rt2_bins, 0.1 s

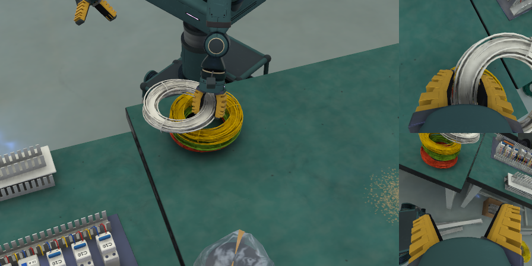R 490 -31 218, 31 69 -66, 93 -8 35, 87. L 526 471 170, 44 23 -87, 45 -89 -1, 39. Camera 1498 1326 1443, -51 -47 -72, -67 74 -1

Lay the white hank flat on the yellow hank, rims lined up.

0 128 128 128 128 128 128 1 116 132 127 128 127 131 169
